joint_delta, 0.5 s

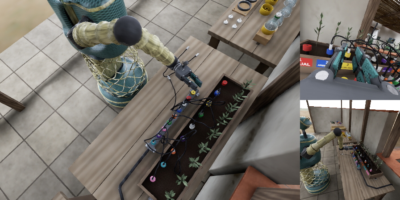R joints 127 2 31 118 29 95 151, 808 -53 142, 96 -28 5, -28 -96 0, 26. Torso joints 511. Camera 931 -605 1100, -28 30 -91, 81 59 -5

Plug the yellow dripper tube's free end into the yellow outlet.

R632617505629429135392500
